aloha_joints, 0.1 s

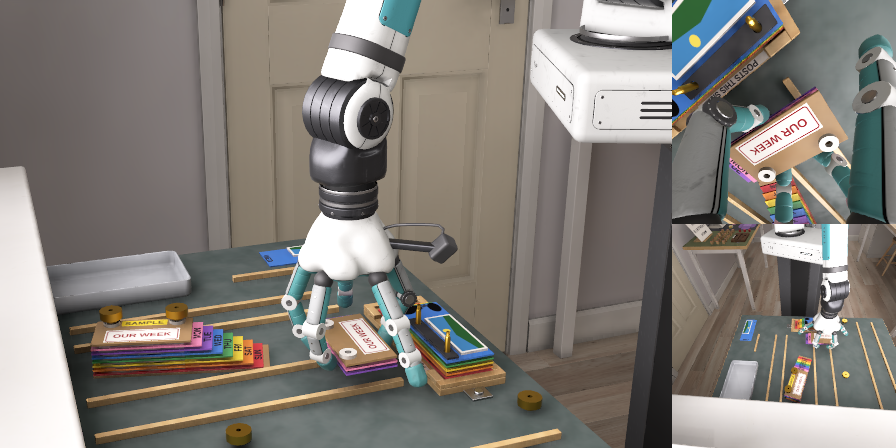R joints -43 44 112 0 25 20, 407 323 802, -1 -1 -100, 93 38 -1, 60, tips 0 -38 147, 101 -33 139, 22 31 146, -22 30 147, -98 -31 141. Torso joints 711. Base. Camera 386 1228 1264, 4 -94 -34, -100 -4 0
[-0.747, 0.763, 1.952, 0.008, 0.436, 0.352, 0.38, 0.000, -0.038, 0.147, 0.101, -0.033, 0.139, 0.022, 0.031, 0.146, -0.022, 0.030, 0.147, -0.098, -0.031, 0.141, 0.711, 0.000, 0.000, 0.000]

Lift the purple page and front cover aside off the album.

[-0.748, 0.809, 1.939, 0.006, 0.398, 0.354, 0.28, 0.000, -0.033, 0.144, 0.101, -0.033, 0.139, 0.021, 0.027, 0.145, -0.021, 0.026, 0.145, -0.098, -0.031, 0.141, 0.711, 0.000, 0.000, 0.000]
